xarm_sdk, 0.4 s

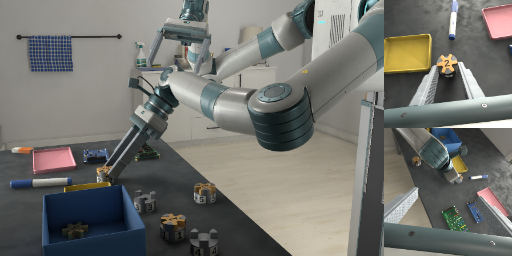R 561 -73 262, 37 66 -66, 92 -37 13, 128. L 734 130 32, 63 14 -77, 21 -98 0, 43. Camera 685 1033 345, -15 -96 -23, -99 16 0
right.set_servo_cartesian([560.6, -73.0, 261.8, 168.5, -47.9, 76.4])
right.set_gripper_position(850)
left.set_servo_cartesian([733.6, 130.2, 32.2, -180.0, -40.1, 12.3])
left.set_gripper_position(284)

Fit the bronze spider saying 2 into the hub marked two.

right.set_servo_cartesian([560.5, -73.2, 261.8, 168.4, -47.9, 76.4])
left.set_servo_cartesian([733.6, 130.0, 27.5, -180.0, -40.1, 12.3])
left.set_gripper_position(248)
